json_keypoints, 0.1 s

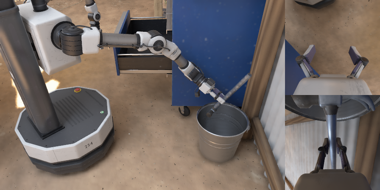R 653 -640 362, 18 -87 -45, 97 24 -9, 21. L 436 278 424, -19 -14 -97, -18 98 -10, 96. Camera -304 -1215 1237, 47 64 -61, 77 -64 -7
{"right": {"points": [631.7, -535.6, 417.0, 633.2, -645.3, 364.3, 673.0, -635.3, 360.7]}, "left": {"points": [458.9, 295.0, 541.0, 425.0, 335.0, 418.4, 446.1, 221.6, 430.5]}}

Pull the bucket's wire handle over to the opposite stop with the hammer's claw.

{"right": {"points": [630.6, -535.4, 419.7, 642.4, -642.8, 366.4, 661.7, -637.9, 364.7]}, "left": {"points": [458.6, 295.3, 541.1, 424.8, 335.1, 418.5, 446.0, 221.7, 430.7]}}
